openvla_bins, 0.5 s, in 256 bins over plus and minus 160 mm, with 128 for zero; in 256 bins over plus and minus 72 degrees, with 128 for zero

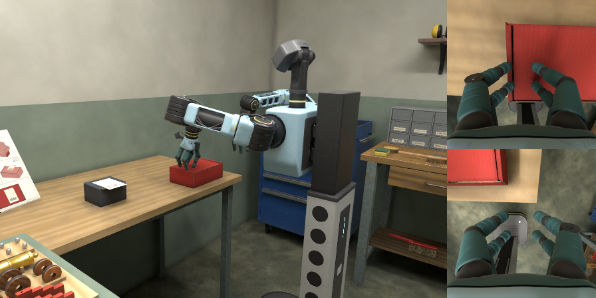R 85 -3 1622, -16 94 31, 59 -17 79, 38, tips 19 -27 131, 19 27 131, -19 27 131, -19 -27 131. L -165 70 1527, -19 92 36, 57 -19 80, 30, tips 19 23 131, 19 -23 131, -19 -19 130, -19 26 131. Base. Camera 508, 2 -97 -22

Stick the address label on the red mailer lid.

128 128 126 128 128 128 87 128 128 128 128 128 128 128 128 128 128 128 128 72 141 50 166 85 115 69 128 128 128 128 128 128 128 129 128 128 125 128 128 128 128
